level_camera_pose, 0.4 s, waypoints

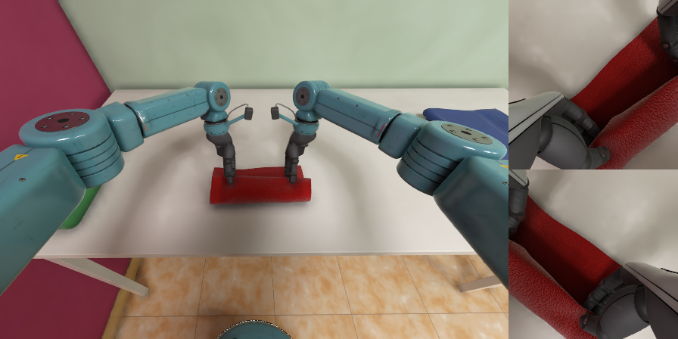R 104 448 339, -9 55 -83, 0 83 55, 2, tips 15 40 122, 21 57 124, 4 58 123. L -68 448 337, 9 55 -83, 0 -84 -55, 10, tips 17 -36 124, 21 -61 125, 4 -60 124. Base. Head 0 50. Camera 1292, 0 77 64, 100 0 0
R526612335491555417500583555002t500500500i500500500m500500500 L483612334509555417500416445010t500500500i500500500m500500500 B500500500 E500500

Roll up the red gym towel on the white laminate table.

R526613339492561421499579562000t502510496i499493498m500499500 L483613338509561422500421438000t500487495i500509497m500503499
